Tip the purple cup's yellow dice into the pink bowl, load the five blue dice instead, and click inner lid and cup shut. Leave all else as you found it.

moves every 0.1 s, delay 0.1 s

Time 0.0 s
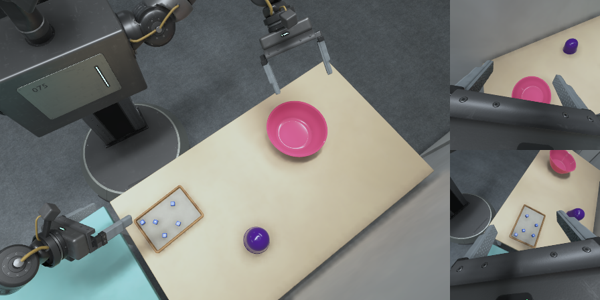C571 R437688279552565555585457470110e337656251 L547663348540556427411542482110e520638458

hold
B497500506
B489500521
L500499502 B480499539
R500498504 B474499552
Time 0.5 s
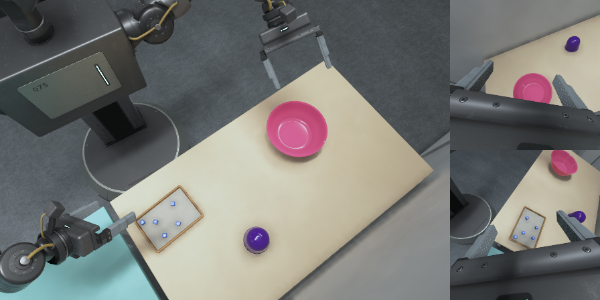C571 R441689284549565558587457475110e343656252 L547663359544556430412542478110e514638469

L499499506 B474499551
B479499539
B489500521
L500500495
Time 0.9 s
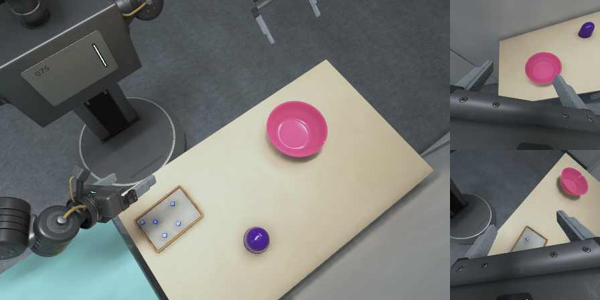C571 R448688300542565563589457485110e354656254 L544663387552555435415541467110e501639489

R500502496 L501501495
hold
L500499501
hold
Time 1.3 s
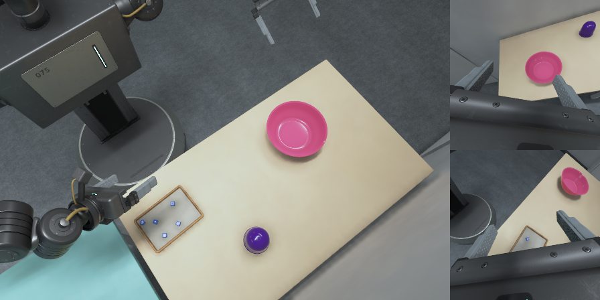C571 R448689299542565563589457485110e354656255 L545663386552556435415542468110e500638490

hold
hold
hold
hold
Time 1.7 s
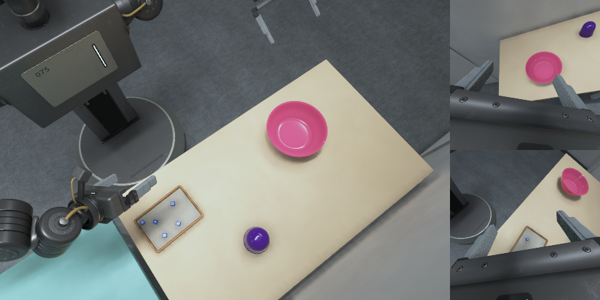C571 R448689299542565563589457485110e354656255 L545663386552556435415542468110e500638490

hold
hold
R500501500e500499499 L500501500e502499501
Re500497498 Le504498501
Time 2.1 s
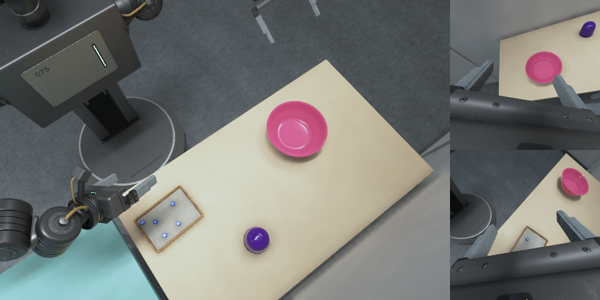C571 R448688299542565563589457485110e354656255 L545663386552556435415542468110e500638490

Re499494498 Le506497501
Re499494498 Le507497501
Re499493497 Le508496501
Re499492497 Le509495501
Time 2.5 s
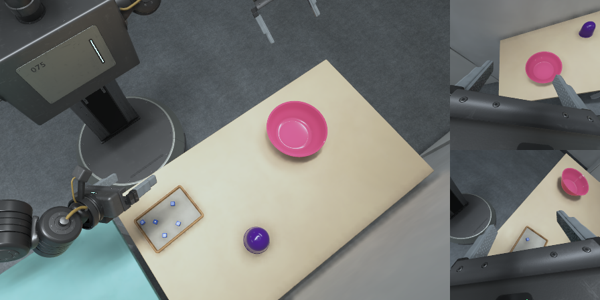C571 R448688299542565563589457485110e354654254 L545663386552556435415542468110e502637490

Re499491498 Le509496501
Re500491498 Le508496500
Re500492498 Le507496500
Re500492498 Le506496500
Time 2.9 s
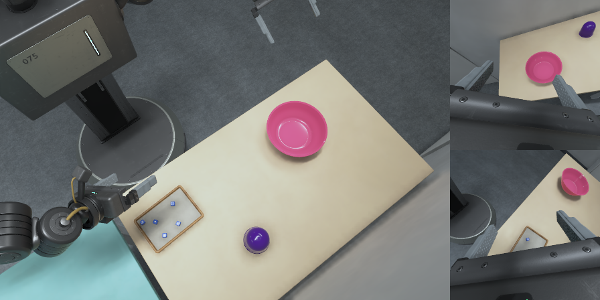C571 R448689299542565563589457485110e354651253 L545663386552556435415542468110e505636491

Re500493499 L500500500e505496500
R500499500 L500499500
Re500496500 Le501497500
hold
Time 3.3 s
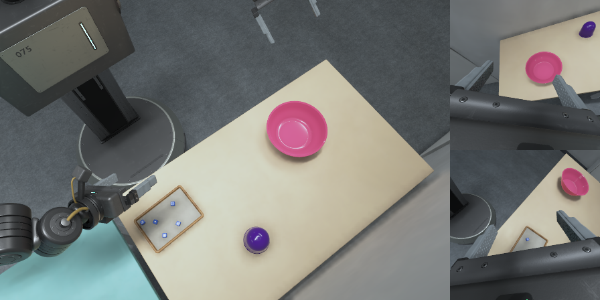C571 R448689299542565563589457485110e354648252 L545663386552556435415542468110e507634491

hold
R499500500
hold
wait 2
L502503493498501502485
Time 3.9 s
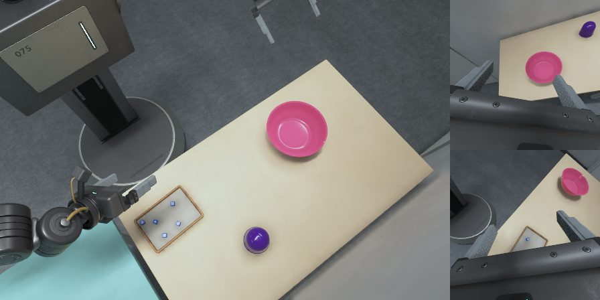C571 R448688299542565563589457485110e354647252 L545663386552556435415542468110e507634491

L506508484496502503500
L511515471492504506500
L514520461490506508500
L515524456489506509500
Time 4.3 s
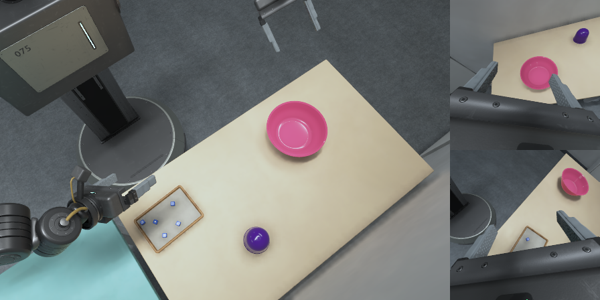C571 R448688299542565563589457485110e354647252 L547667378546554429411534468095e512640488

L514526454490505508500
L511527454491505508500
L508527453492504507500e522549465
L505529453493504507500e517547463
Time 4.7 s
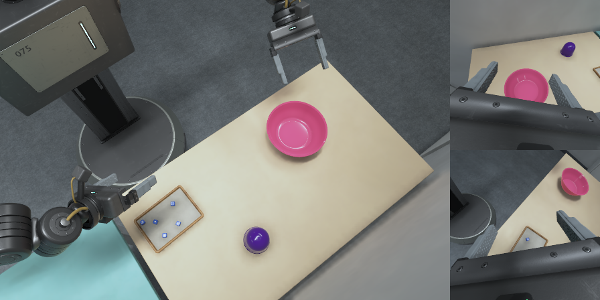C571 R448688299542565563589457485110e354647252 L553678359534548419406518472095e524659476

L502529454494503506500
L498531454495503505500
L494530454496503504500
L488529455497503503500
